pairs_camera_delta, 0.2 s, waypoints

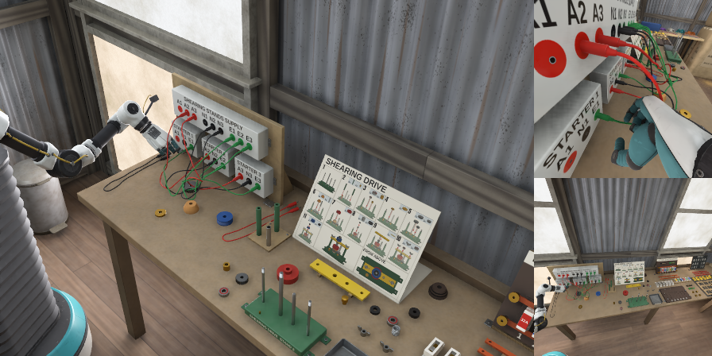R -355 -109 2139, 36 51 78, 69 43 -59, 18, tips 17 24 108, 17 70 109, 7 44 74, -10 41 66, -21 39 59. Base. Camera 1271, 0 -81 -59

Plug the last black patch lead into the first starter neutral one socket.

position x=-16 y=-6 z=+8 rotation rx=-0.5 ry=-1.5 rz=-0.4 grip=+21 thumb thumb_x=-3 thumb_y=-15 thumb_z=+9 index index_x=-2 index_y=+13 index_z=+8 middle middle_x=+0 middle_y=+0 middle_z=+0 ring ring_x=+0 ring_y=+0 ring_z=+0 little little_x=+1 little_y=+0 little_z=+0 | base forward=+0 left=+0 turn_left=+0.0
